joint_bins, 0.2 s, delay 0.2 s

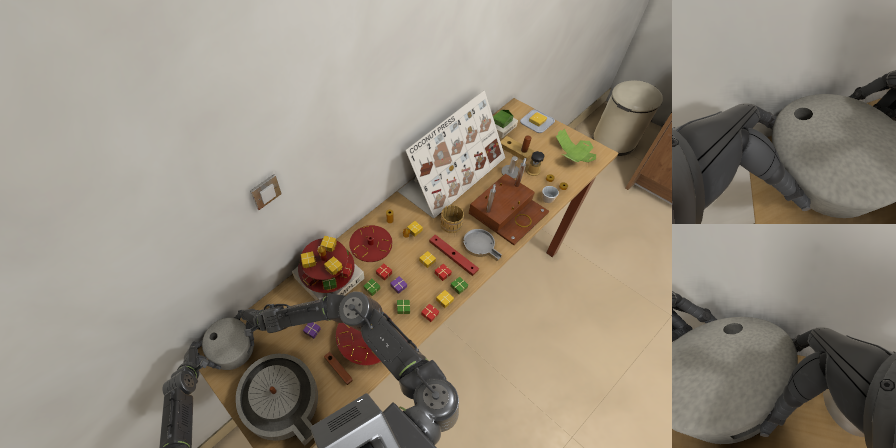R joints 83 13 -113 58 60 -23 95, 703 6 830, 9 54 -84, 99 -16 0, 81, tips 5 -15 100, 17 93 102, 5 90 105, -8 34 55, -18 33 50. L joints 77 28 -98 52 111 -25 20, 712 127 833, -1 -56 -83, -100 2 0, 81, tips 8 15 101, 16 -92 103, 5 -88 105, -9 -34 55, -19 -33 49. Torso joints 681. Base. Camera -59 49 2257, 49 -31 -81, -65 -75 -11

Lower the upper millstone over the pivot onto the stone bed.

138 136 132 144 130 118 128 250 129 130 127 128 127 128 128 128 128 128 128 128 128 128 128 143 137 120 148 115 127 153 246 129 126 128 129 129 128 128 128 128 128 128 128 128 128 128 128 128 128 128
